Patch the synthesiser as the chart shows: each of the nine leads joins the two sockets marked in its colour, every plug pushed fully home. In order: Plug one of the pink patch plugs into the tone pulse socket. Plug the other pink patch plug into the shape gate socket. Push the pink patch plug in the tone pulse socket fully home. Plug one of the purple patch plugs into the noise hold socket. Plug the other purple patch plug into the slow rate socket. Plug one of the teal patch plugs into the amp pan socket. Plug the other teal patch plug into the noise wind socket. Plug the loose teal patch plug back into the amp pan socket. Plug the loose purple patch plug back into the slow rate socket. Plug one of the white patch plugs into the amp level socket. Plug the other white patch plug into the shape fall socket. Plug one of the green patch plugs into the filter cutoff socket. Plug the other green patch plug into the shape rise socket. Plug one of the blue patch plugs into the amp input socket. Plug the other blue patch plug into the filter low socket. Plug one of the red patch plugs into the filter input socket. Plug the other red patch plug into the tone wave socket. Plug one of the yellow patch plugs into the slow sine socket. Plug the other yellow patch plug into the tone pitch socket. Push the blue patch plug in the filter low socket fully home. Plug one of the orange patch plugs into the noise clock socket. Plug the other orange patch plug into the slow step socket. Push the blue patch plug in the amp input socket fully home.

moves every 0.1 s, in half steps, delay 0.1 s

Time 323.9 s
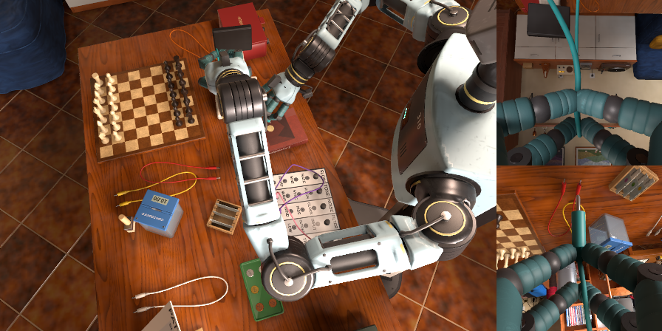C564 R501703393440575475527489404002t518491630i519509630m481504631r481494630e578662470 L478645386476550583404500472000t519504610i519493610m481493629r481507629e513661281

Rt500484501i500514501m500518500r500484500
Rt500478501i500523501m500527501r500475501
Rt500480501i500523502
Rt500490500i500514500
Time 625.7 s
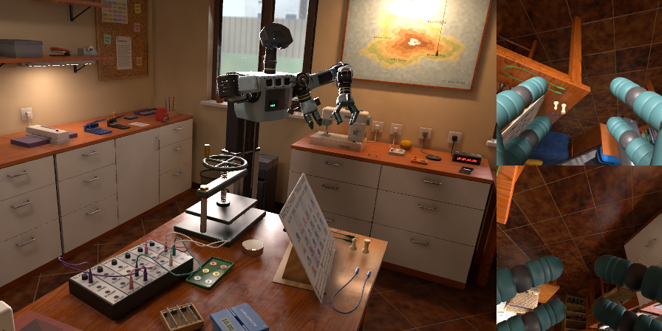C518 R580591682544590501497500600019t519482609i519518609m481518609r481482609e483549658 L624591733504590456600500510048t519532631i519468631m481468631r481532631e634540833

R485530473501504511500
R470560444500508521500
R459582420502510530500
R454590412501512532500
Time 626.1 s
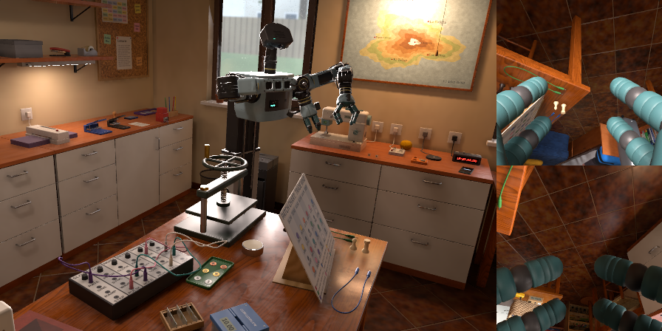C518 R577597676537593501500499600019t519482609i519518609m481518609r481482609e482551658 L625591733504590456600500510048t519532631i519468631m481468631r481532631e634540833

R454592412501512534500
R454592412501512534500
R454592412501512534500e520516495
R456592415499512533500e526514495
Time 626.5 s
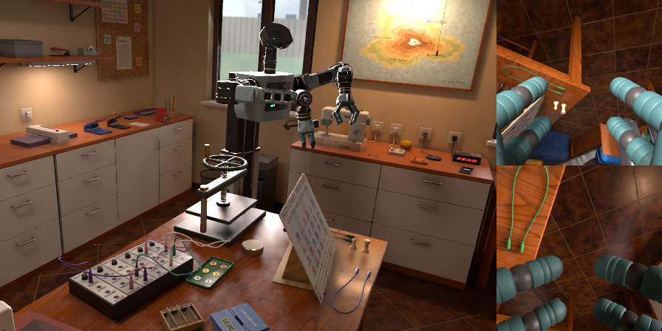C518 R569613661519598501506498600019t519482609i519518609m481518609r481482609e482555657 L624591733504590456600500510048t519532631i519468631m481468631r481532631e634540833

R460596422498510530500e531518494
R465602434499508527500e533524495
R477614456e533532495
R486624477498504508500e532536497
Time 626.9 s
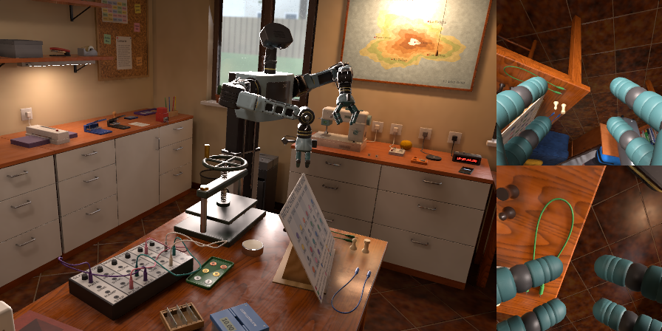C518 R563630648502600501512499599020t519482609i519518609m481518609r481482609e486558656 L624591733504590456600500510048t519532631i519468631m481468631r481532631e634540833

R493632494
R498630499
R499614504498500499500
R499590504
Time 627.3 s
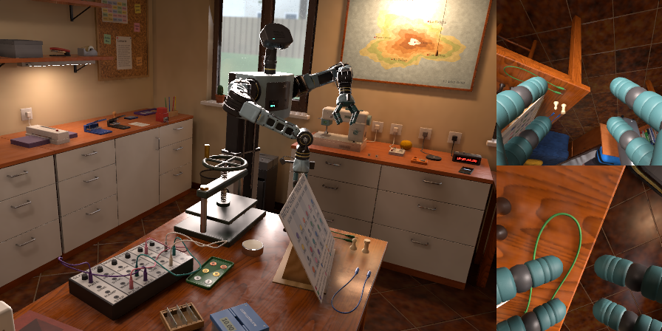C518 R562652646499600501513499599020t519482609i519518609m481518609r481482609e491565656 L624591733504590456600500510048t519532631i519468631m481468631r481532631e634540833

R499554504
hold
hold
hold
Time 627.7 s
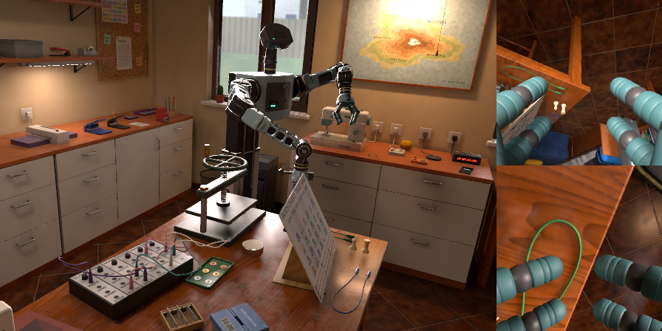C518 R562661646500600500513500599020t519482609i519518609m481518609r481482609e495570656 L624591733504590456600500510048t519532631i519468631m481468631r481532631e634540833

hold
hold
R513534498
R526570495500502500500e554534509
R532596497e566548515
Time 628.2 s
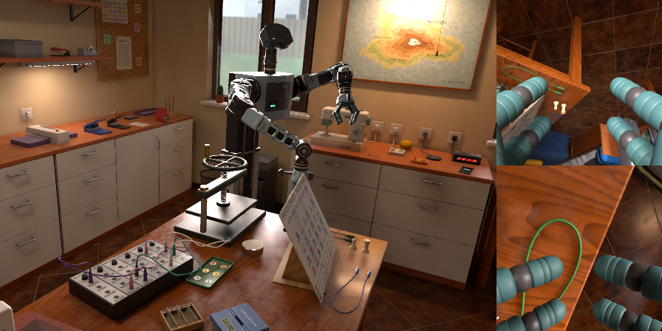C518 R562662646500600500513500599020t519482609i519518609m481518609r481482609e495570656 L624591733504590456600500510048t519532631i519468631m481468631r481532631e634540833

R530598498498502499500e567552519
R519590499
R508578500
R501566502
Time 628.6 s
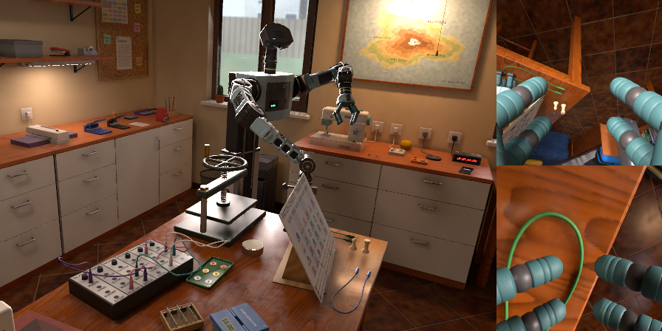C518 R567678645499600501514500599020t519482609i519518609m481518609r481482609e506579659 L625591733504590456600500510048t519532631i519468631m481468631r481532631e634540833

R499556504
R499542502
R498530501
hold
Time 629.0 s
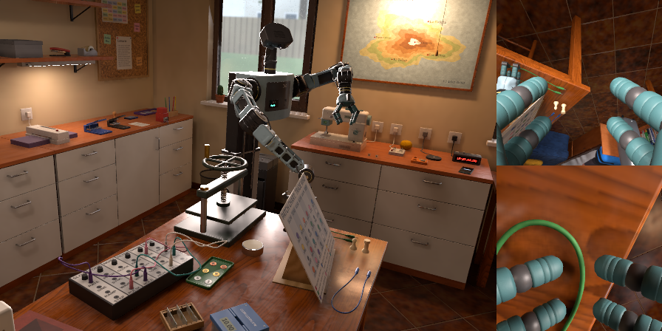C518 R567688645499600500514500599020t519482609i519518609m481518609r481482609e510585662 L624591733504590456600500510048t519532631i519468631m481468631r481532631e634540833

R498506501
hold
hold
hold
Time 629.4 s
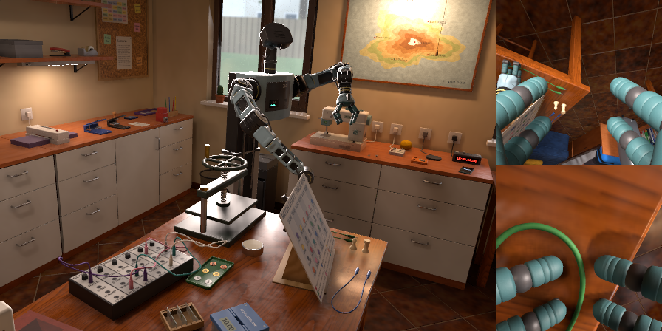C518 R567690645500600500514500599019t519482609i519517609m481517609r481482609e511586662 L624591733504590456600500510048t519532631i519468631m481468631r481532631e634540833

Rt500505500i500495500m500495500r500505500
hold
Rt500505500
Rt500505501i500496501m500496501r500504501
Rt500504501i500496501m500496501r500504501
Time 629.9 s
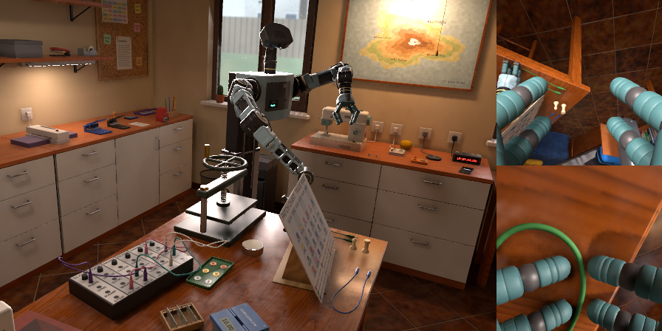C518 R567690645500600500514500599009t519487608i519513608m481513608r481487608e511586662 L624591733504590456600500510048t519532631i519468631m481468631r481532631e634540833

Rt500504501i500496501m500496501r500504501
Rt500505500i500495500m500495500r500505500
Rt500505500i500495500m500495500r500505500
Rt500505500i500495500m500495500r500505500
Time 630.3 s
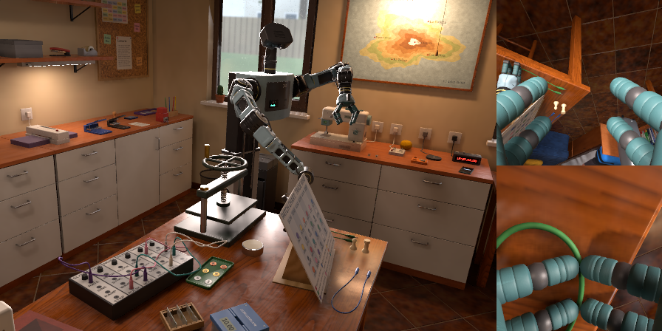C518 R567690645500600500514500599000t519493609i519508609m481508609r481492609e511586662 L624591733504590456600500510048t519532631i519468631m481468631r481532631e634540833

Rt500503500i500497500m500495500r500505500
Rt500500499i500500499m500494499r500506499
Rm500494499r500506499
Rt500502498i500498498m500498498r500502498
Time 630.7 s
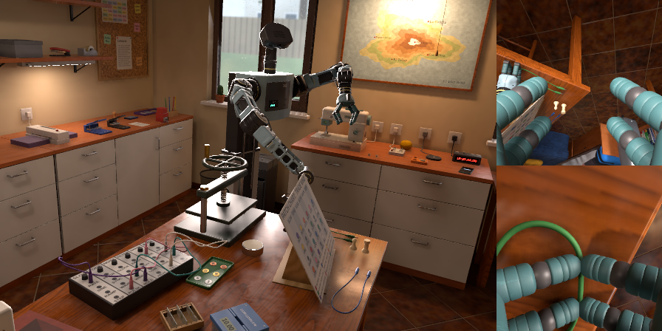C518 R567690645500600499514500599000t519493610i519508610m481506611r481493611e511586662 L624591733504590456600500510048t519532631i519468631m481468631r481532631e635540832

Rt500504498i500495497m500495496r500505496
Rt500504498i500494497
hold
hold
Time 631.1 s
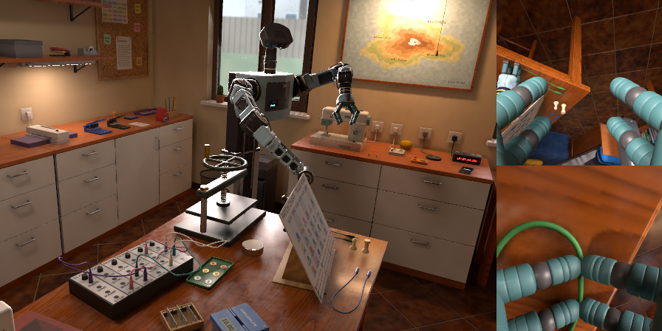C518 R568690645500600500514500599000t519494609i519508609m481506610r481493610e511586662 L624591733504590456600500510048t519532631i519468631m481468631r481532631e635540832

hold
R498496501t500507495i500490493m500490492r500510492
R498490501t500511490i500483485m500483485r500517485
R498480501t500514486i500479479m500479478r500521478
R498472501
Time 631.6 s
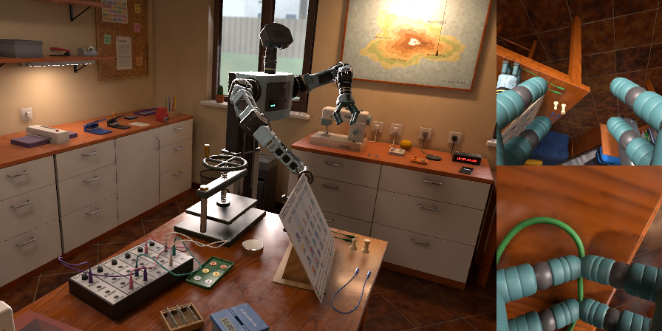C518 R567689645500600500514500599000t519495609i519507609m481506609r481494610e510586662 L625591733504590456600500510048t519532631i519468631m481468631r481532631e634540833

R498464501
R499460502
R499470502
hold
